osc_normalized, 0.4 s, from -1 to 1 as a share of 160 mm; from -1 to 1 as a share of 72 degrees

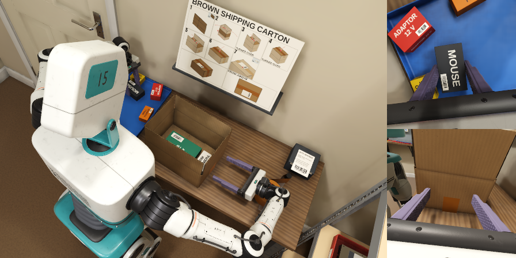R 424 -257 91, -7 97 -24, 100 7 0, 100. L 513 349 29, -1 -21 -98, -100 4 0, 60. Base. Camera -166 -428 1293, 46 27 -84, 62 -78 9

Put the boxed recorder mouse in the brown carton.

[0.000, 0.000, 0.000, 0.000, 0.000, 0.000, -0.56, -0.003, -0.006, 0.056, 0.000, 0.000, 0.000, 0.27, 0.000, 0.000, 0.000]
